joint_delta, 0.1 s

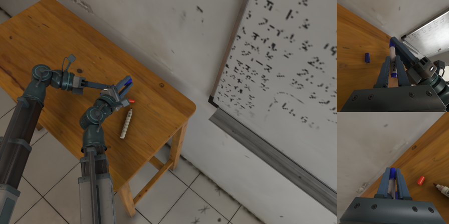R joints -5 40 15 -58 -41 -56, 696 -240 71, 81 -47 -35, -52 -28 -81, 17. L joints -11 114 121 -111 81 -26, 670 -175 71, -2 -94 -35, -50 -29 82, 16. Torso joints 445. Camera 63 -290 1032, 46 -8 -89, -8 -100 5

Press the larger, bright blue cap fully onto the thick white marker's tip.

R499500500498497503491 L500500500501500500493
